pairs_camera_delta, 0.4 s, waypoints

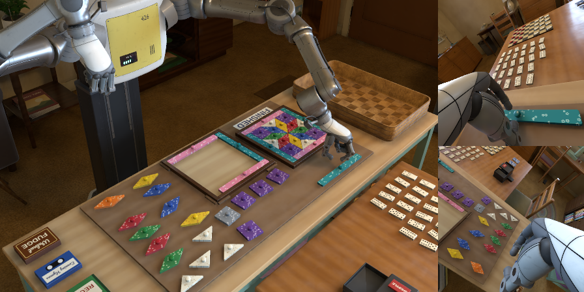R -316 -155 1273, -26 58 77, 65 70 -31, 11, tips 17 31 122, 18 70 123, 7 47 80, -10 44 71. L 402 45 1670, 1 85 53, -97 -13 23, 11, tips 17 -31 122, 18 -70 124, 7 -47 80, -11 -44 71. Base. Camera 1092, 0 -80 -60

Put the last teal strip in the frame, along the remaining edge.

R: position x=+0 y=+0 z=+0 rotation rx=+0.0 ry=+0.0 rz=+0.0 grip=+1 thumb thumb_x=+0 thumb_y=+0 thumb_z=+0 index index_x=-1 index_y=+0 index_z=+0 middle middle_x=+0 middle_y=+0 middle_z=+0 ring ring_x=+0 ring_y=+0 ring_z=+0 | L: position x=+20 y=+15 z=+1 rotation rx=-0.6 ry=+4.7 rz=+2.8 thumb thumb_x=+0 thumb_y=+0 thumb_z=+0 index index_x=+0 index_y=+0 index_z=+0 middle middle_x=+0 middle_y=+0 middle_z=+0 ring ring_x=+0 ring_y=+0 ring_z=-2 | base forward=+0 left=+0 turn_left=+0.0
